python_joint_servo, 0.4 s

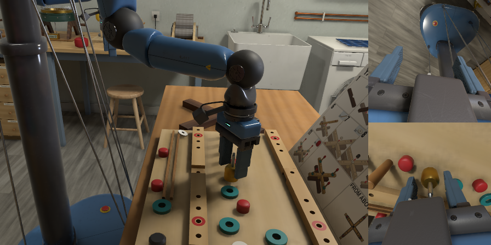R joints 56 5 84 0 -89 -61, 295 -536 59, 0 0 -100, 8 -100 0, 50. L joints -7 -46 141 0 -96 7, 165 205 176, 0 0 -100, 0 -100 0, 94. Torso joints 840. Base. Camera -48 -1035 438, 36 83 -42, 92 -39 3
right.servo_j([0.976, 0.089, 1.462, -0.005, -1.551, -1.056])
right.gripper.move(0.050)
left.servo_j([-0.124, -0.799, 2.467, 0.000, -1.669, 0.124])
left.gripper.move(0.094)
torso.move(0.840)
base.move(0.000, 0.000, 0.000)

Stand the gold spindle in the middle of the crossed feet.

right.servo_j([0.975, 0.090, 1.435, -0.005, -1.524, -1.055])
right.gripper.move(0.010)
